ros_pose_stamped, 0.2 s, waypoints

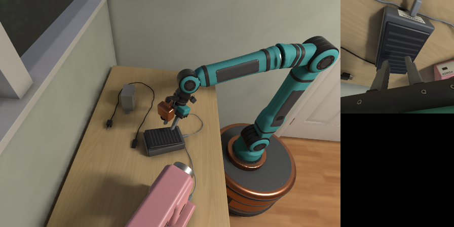R 604 175 115, 28 32 -91, -75 66 0, 32. Base. Camera 624 782 879, -2 -66 -75, -100 -4 6
pose: {position: {x: 0.6036, y: 0.1752, z: 0.1147}, orientation: {x: -0.404, y: 0.889, z: 0.089, w: 0.196}}
gripper: {position: 0.0318}
base: {forward: 0.0000, left: 0.0000, turn_left: 0.000}

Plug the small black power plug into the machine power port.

pose: {position: {x: 0.6820, y: 0.1865, z: 0.1181}, orientation: {x: -0.550, y: 0.797, z: 0.143, w: 0.205}}
base: {forward: 0.0001, left: 0.0000, turn_left: 0.000}
